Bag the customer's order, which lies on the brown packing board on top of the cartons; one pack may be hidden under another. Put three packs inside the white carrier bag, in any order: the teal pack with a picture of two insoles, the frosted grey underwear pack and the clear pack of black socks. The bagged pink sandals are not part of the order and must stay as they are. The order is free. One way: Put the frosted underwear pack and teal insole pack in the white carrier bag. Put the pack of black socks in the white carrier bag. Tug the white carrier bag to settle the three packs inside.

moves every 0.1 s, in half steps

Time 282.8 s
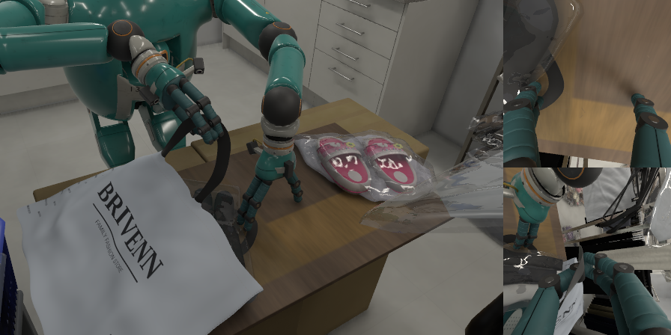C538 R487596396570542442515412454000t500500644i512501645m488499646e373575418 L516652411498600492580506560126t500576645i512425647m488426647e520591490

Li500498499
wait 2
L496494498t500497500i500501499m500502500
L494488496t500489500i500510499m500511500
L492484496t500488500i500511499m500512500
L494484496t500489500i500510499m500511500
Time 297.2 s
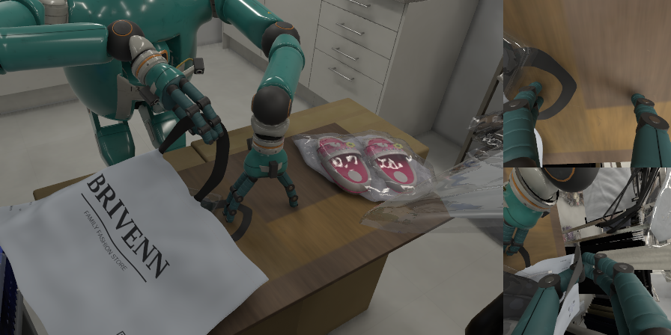C538 R487597396570542442515412454000t500500644i512500645m488499646e373575418 L511653413496600493594506532126t500576645i512426647m488426646e522591491

L502502504500502500500
L502502506500502500500
L504500506500502500500t500499501
L504500504
hold
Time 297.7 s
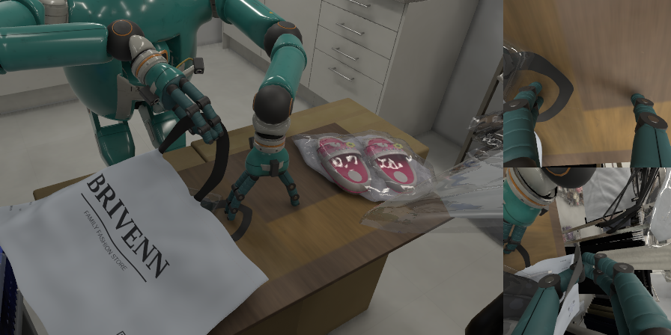C538 R487596396570542442515412454000t500500644i512500645m488499646e373575418 L511653414497600493595505531126t500575646i512426647m488426646e523591492

L502502502
hold
hold
Lt500500499
hold
hold
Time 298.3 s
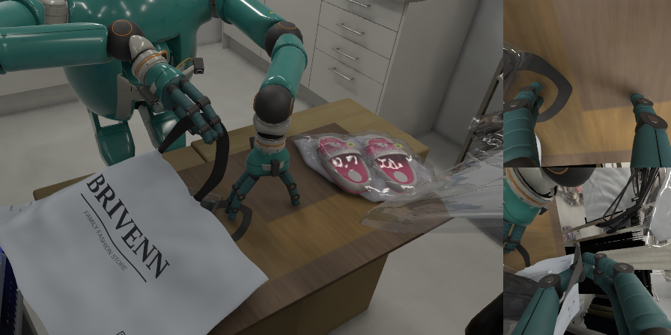C538 R487596396570542442515412454000t500500644i512500645m488499646e373575418 L512653414497600493595505531126t500575646i512426647m488426646e523591492

hold
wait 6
Lt500500501
hold
hold
hold
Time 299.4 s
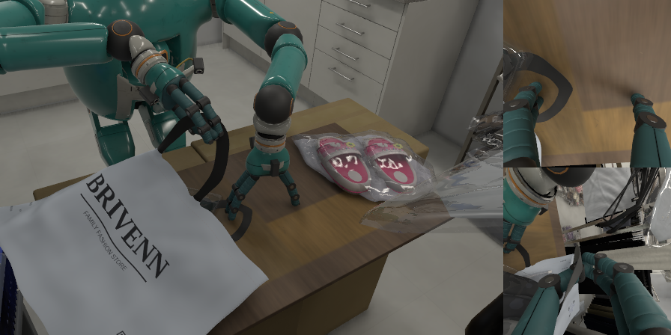C538 R487596396570542442515412454000t500500644i512500645m488499646e373575418 L512653414497600493595505531126t500575646i512426647m488426646e523591492

hold
hold
hold
hold
Lt500500499
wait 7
Lt500500501
hold
